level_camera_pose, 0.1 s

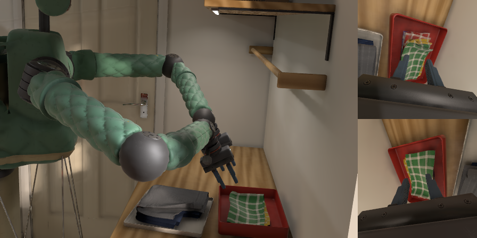R 203 560 1402, 50 86 -4, -86 50 8, 38. L 219 561 1582, 50 86 -4, 86 -51 -8, 38. Base. Camera 1529, 1 23 97, 100 -5 0
R551640601550586496414550508038 L555640646550586496586449492038 B500500500

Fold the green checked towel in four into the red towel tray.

R551640601550586496414550508041 L555640646550587496586450492041
